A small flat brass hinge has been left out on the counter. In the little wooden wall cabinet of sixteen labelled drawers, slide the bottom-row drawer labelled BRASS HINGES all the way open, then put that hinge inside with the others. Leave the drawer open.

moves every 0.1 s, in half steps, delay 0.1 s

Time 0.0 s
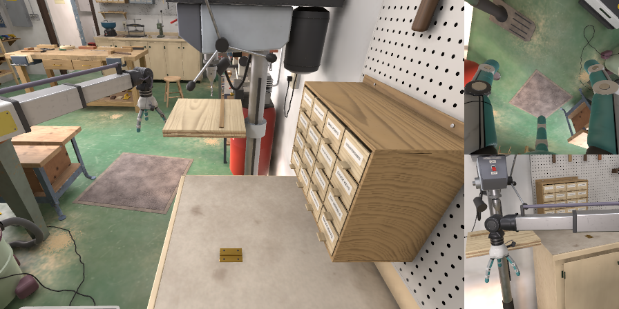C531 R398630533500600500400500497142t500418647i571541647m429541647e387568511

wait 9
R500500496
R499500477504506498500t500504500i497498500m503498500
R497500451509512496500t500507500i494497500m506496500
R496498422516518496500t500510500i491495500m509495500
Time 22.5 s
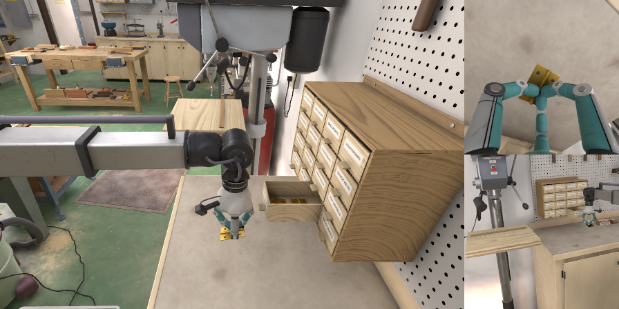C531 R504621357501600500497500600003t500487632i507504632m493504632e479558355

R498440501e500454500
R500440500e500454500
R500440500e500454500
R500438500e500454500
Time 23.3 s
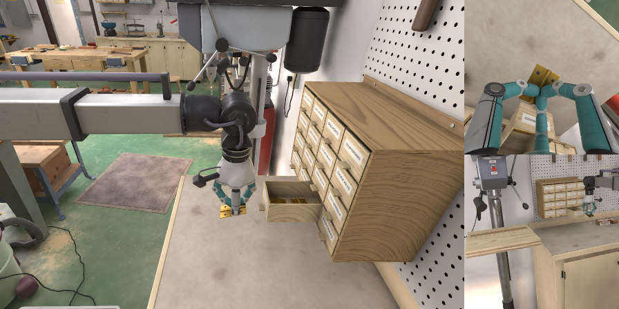C531 R504601357501600500497500600003t500487632i507504632m493504632e479538355

R500484500
hold
hold
hold
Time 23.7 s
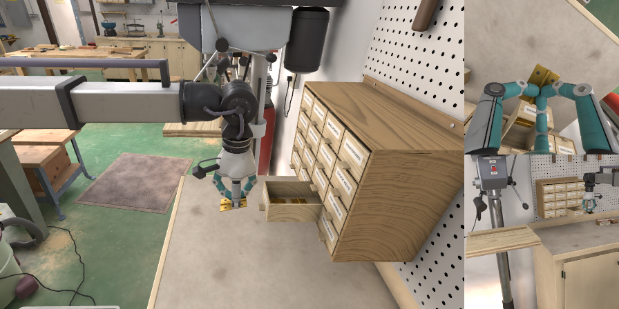C531 R504598357501600500497500600003t500487632i507504632m493504632e479536355

R503498501501508497500
R505498502500516494500
R508498503500524489500
R512498504501530487500m505499497
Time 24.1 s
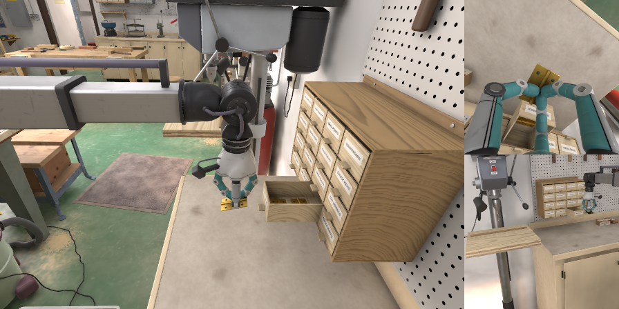C531 R505597357503600500504500600003t500487632i507504632m493504632e478536355

R516498507505534485500
R520496507504538483500
R520496507506540482500m504497497
R522494506506540482500i496499498
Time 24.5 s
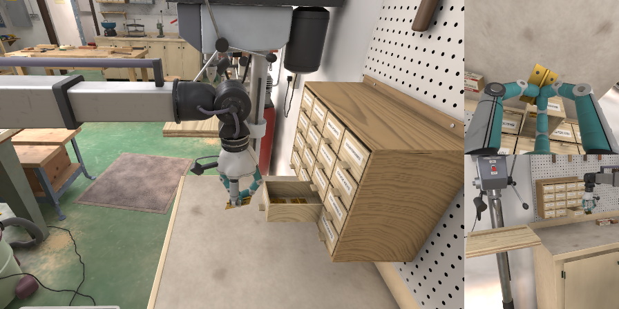C531 R509597358514599500528496596002t500488631i507503631m494505632e475536356

R525492507508540484500
R525492509510540483500i496499498
R527492508510540483500
R529490507511540485500t500503499
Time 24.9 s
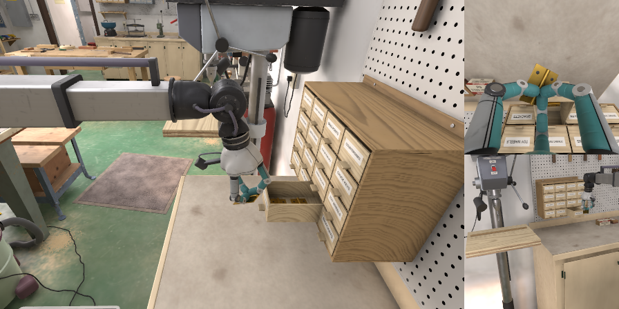C531 R515595360526597501553485583002t500487632i506502631m494504632e473536358

R532488509514540486500
R534490510515540485500
R536490509515538485500
R541490509516538487500m504496497
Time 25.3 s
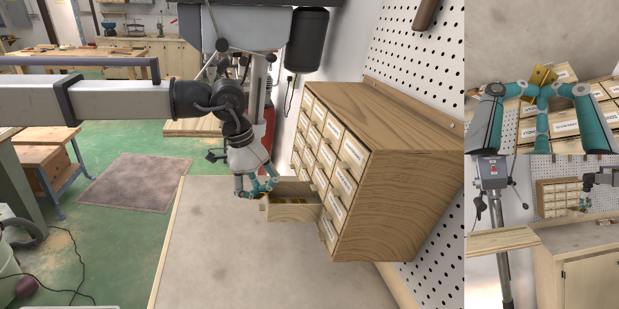C531 R522593361536593501572471563002t500488632i506502632m494505632e474536359

R542488508516538487500
R547488509519538488500
R552488511520538490500
R557490511520538490500
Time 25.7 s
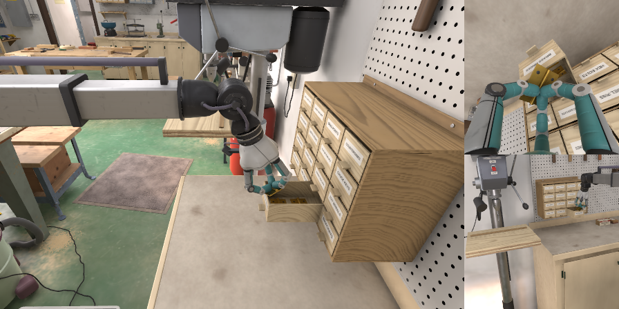C531 R531591363545590501583458537002t500488632i506502632m494504632e480536361

R557492511518534492500
R550494510517528493500
R544494508514522497500
R535496507510518498500
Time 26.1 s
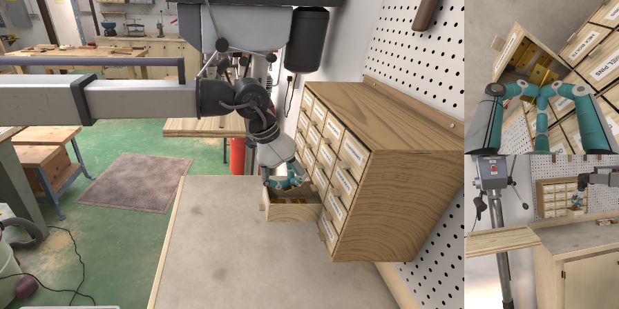C531 R542590366549587502586451512002t500488632i506502632m494504632e488536362

R528498506506512500500
R519498503504508498500
R510498502502504499500
hold
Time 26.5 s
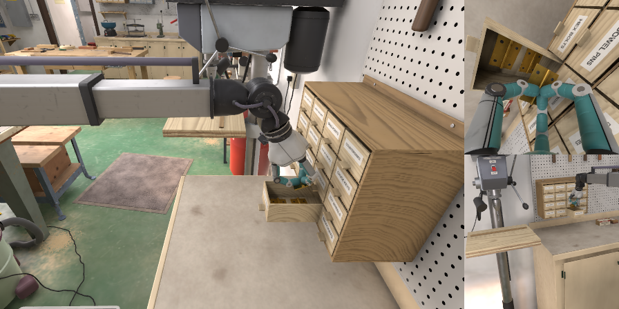C531 R548589366550586501586450503002t500488632i506502632m494504632e492536363

hold
hold
R500504500
R500516500e502516499
R500534500e502532499
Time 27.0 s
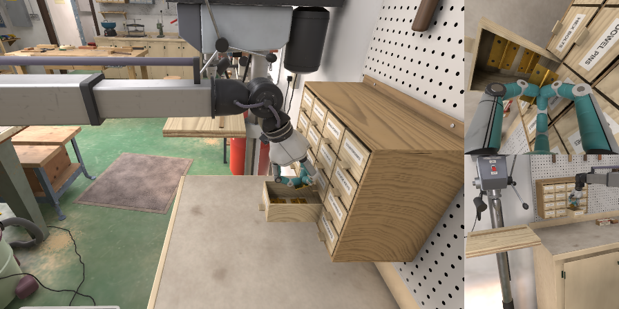C531 R548590367550586501586450503002t500488632i506502632m494504632e492537363

R500550500e504544498
R500558500e506548500
R500556500e504548500
R497548499e499546498
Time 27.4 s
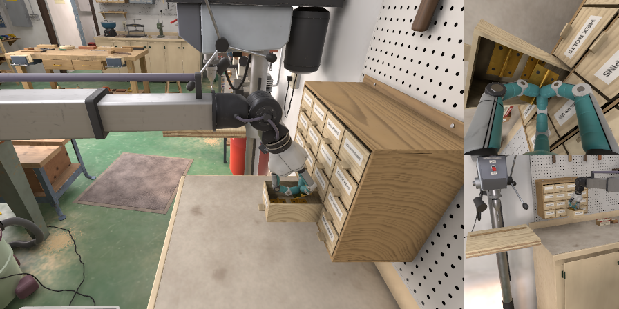C531 R548599367549587501587451503002t500488632i506502632m494504632e492547363

R497534499e495538498
hold
hold
hold
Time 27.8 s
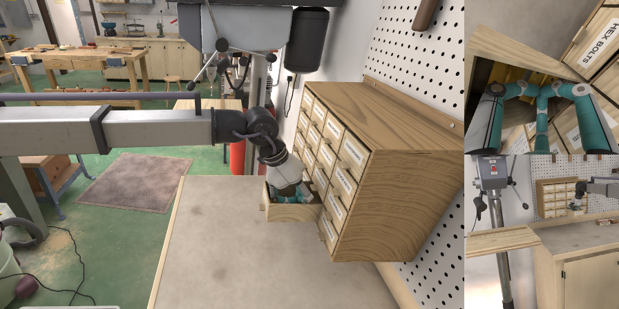C531 R548605366550586501586450503002t500488632i506502632m494504632e492552363

hold
hold
Rt500502499i497499499m503498498
Rt500501500i499500500m501500500
Rt500499500i501500500m499500500
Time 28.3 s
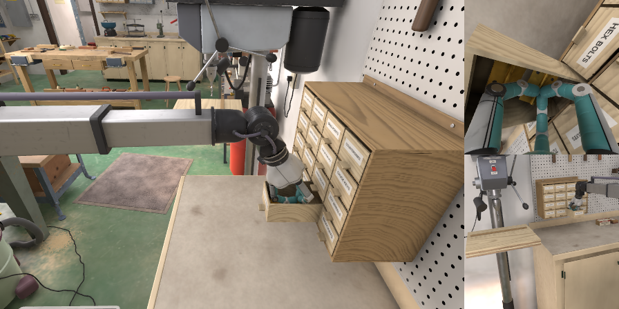C531 R548605366550586501586450503002t500488632i506502632m494505633e492552363

hold
Rt500497500i503502500m497501500
Rt500497500i504504500m495503500
Rt500499500i504504500
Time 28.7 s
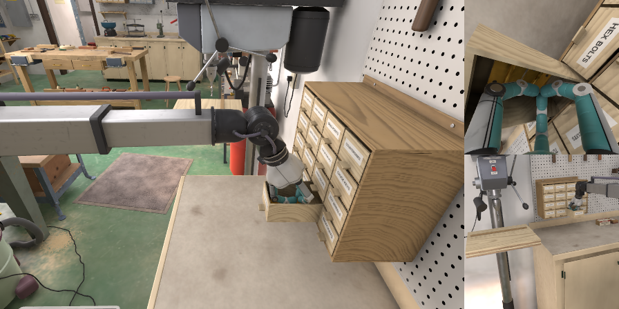C531 R548605366550586501586450503006t500486632i508503632m492505633e492552363

hold
hold
hold
R500498500m499500500
R500486500e502486499
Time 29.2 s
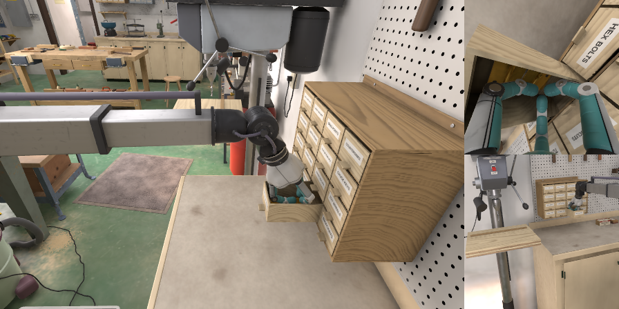C531 R547605367550586501586450503011t500486632i512507632m489507633e492552363

R500468500m499500500e502468499
R500452500e497456499
R500444500e496452500
R500442500e496452500
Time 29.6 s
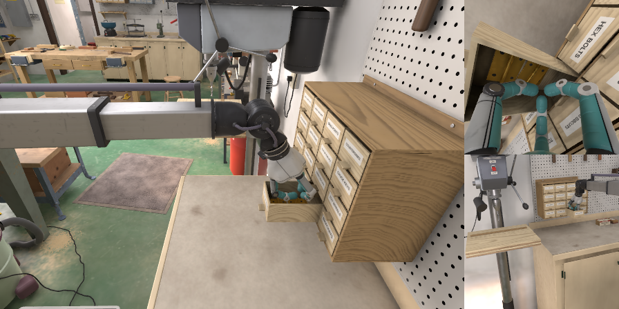C531 R548598367550586501586450503012t500486632i512507632m488507633e491544363

R500448500e500454500
R500462500e506460500
hold
hold
